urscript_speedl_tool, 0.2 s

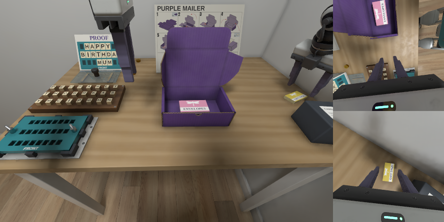R 518 290 431, 37 91 16, 41 0 -91, 69. L -99 180 335, 0 100 0, 3 0 -100, 36. Base. Head 4 44. Camera 342, 0 70 72, 100 0 0

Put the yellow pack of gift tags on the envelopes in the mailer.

speedl(in_tool([-0.027, 0.008, 0.108, -0.02, 0.00, 0.03]), a=5) # right
rq_move(127) # right
speedl(in_tool([0.000, 0.000, 0.000, 0.00, 0.00, 0.00]), a=5) # left
rq_move(184) # left
set_base([0.000, 0.000, 0.00])
set_head([0.00, 0.00])
